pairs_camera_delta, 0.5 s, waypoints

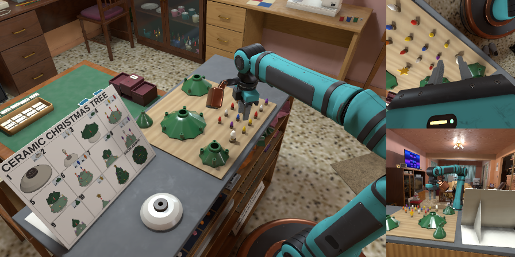R 185 -56 1086, 1 74 68, 27 65 -71, 34. Camera 812, -1 -74 -67

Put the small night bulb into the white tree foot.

position x=-33 y=+51 z=+3 rotation rx=-0.1 ry=-4.2 rz=-3.3
